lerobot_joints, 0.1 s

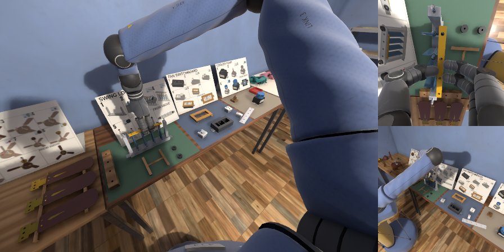R joints 122 12 -112 111 -65 24 -13, 648 85 154, 1 0 -100, -93 -36 -1, 7, tips 0 -16 159, 15 13 160, -15 13 160. Torso joints 564. Base. Camera 138 -22 588, 73 -17 -66, -23 -97 0
{"j1.pos": 122.3, "j2.pos": 11.7, "j3.pos": -112.2, "j4.pos": 110.6, "j5.pos": -65.0, "j6.pos": 23.8, "j7.pos": -12.9, "grip.pos": 4, "thumb_x.pos": 0.0, "thumb_y.pos": -16.3, "thumb_z.pos": 158.9, "index_x.pos": 15.2, "index_y.pos": 12.9, "index_z.pos": 160.3, "middle_x.pos": -15.2, "middle_y.pos": 13.1, "middle_z.pos": 159.6, "t1.pos": 564.4, "forward.pos": 0.0, "left.pos": 0.0, "turn_left.pos": 0.0}

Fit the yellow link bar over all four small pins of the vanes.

{"j1.pos": 122.0, "j2.pos": 11.5, "j3.pos": -112.4, "j4.pos": 110.8, "j5.pos": -64.9, "j6.pos": 22.7, "j7.pos": -12.7, "grip.pos": 0, "thumb_x.pos": 0.0, "thumb_y.pos": -13.4, "thumb_z.pos": 157.5, "index_x.pos": 15.2, "index_y.pos": 10.0, "index_z.pos": 159.1, "middle_x.pos": -15.2, "middle_y.pos": 11.6, "middle_z.pos": 159.0, "t1.pos": 564.4, "forward.pos": 0.0, "left.pos": 0.0, "turn_left.pos": 0.0}
